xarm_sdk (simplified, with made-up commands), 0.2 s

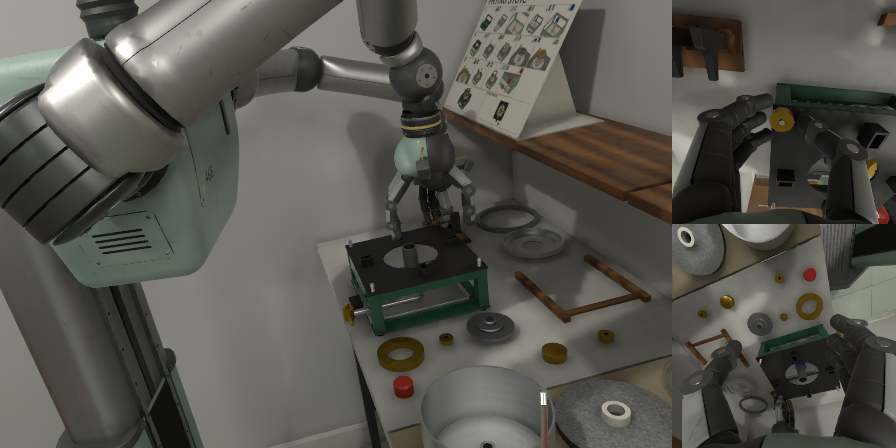R 408 146 1094, 0 0 -100, -100 5 0, 99, tips 0 -59 145, 23 58 147, 0 58 147, -23 58 147. L 463 537 922, 0 0 -100, 22 -98 0, 34, tips 0 24 145, 23 -20 146, 0 -28 147, -23 -20 145. Base. Camera 338 -659 1448, -9 92 -38, 99 3 -17
right.set_servo_cartesian([408.4, 145.7, 1093.9, 180.0, 0.2, -93.0])
right.set_gripper_position(669)
right.move_thumb(0.0, -58.9, 145.3)
right.move_index(23.0, 57.9, 146.7)
right.move_middle(0.0, 58.0, 146.8)
right.move_ring(-23.0, 58.0, 147.1)
left.set_servo_cartesian([463.4, 537.0, 921.5, -179.9, -0.2, 12.7])
left.set_gripper_position(231)
left.move_thumb(0.0, 24.1, 144.6)
left.move_index(23.0, -20.4, 145.5)
left.move_middle(0.0, -27.9, 147.2)
left.move_ring(-23.0, -20.0, 145.4)
base.move(0.0, 0.0, 0.0)

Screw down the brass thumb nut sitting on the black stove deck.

right.set_servo_cartesian([408.4, 145.6, 1093.8, 179.9, 0.2, -93.0])
right.set_gripper_position(672)
right.move_thumb(0.0, -59.0, 145.2)
right.move_index(23.0, 57.6, 146.6)
right.move_middle(0.0, 57.5, 146.7)
right.move_ring(-23.0, 57.6, 147.0)
left.set_servo_cartesian([464.0, 537.1, 921.2, -179.9, -0.2, 12.7])
left.set_gripper_position(290)
left.move_thumb(0.0, 32.2, 144.4)
left.move_index(23.0, -26.4, 146.5)
left.move_middle(0.0, -28.7, 146.2)
left.move_ring(-23.0, -25.3, 145.8)
base.move(0.1, 0.1, 0.0)
